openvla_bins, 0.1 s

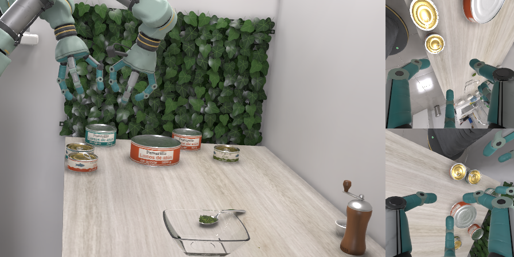R -179 -85 1616, -39 85 36, 2 -38 92, 56, tips 0 -36 137, 31 18 137, -31 18 137. L -305 -108 1681, 29 96 1, 83 -26 50, 87, tips 0 52 147, 44 -26 147, -45 -26 147. Camera 523, 10 -97 -22

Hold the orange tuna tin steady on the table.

127 136 130 128 128 128 99 128 128 128 128 128 128 128 128 128 127 137 130 128 128 128 158 128 128 128 128 128 128 128 128 128
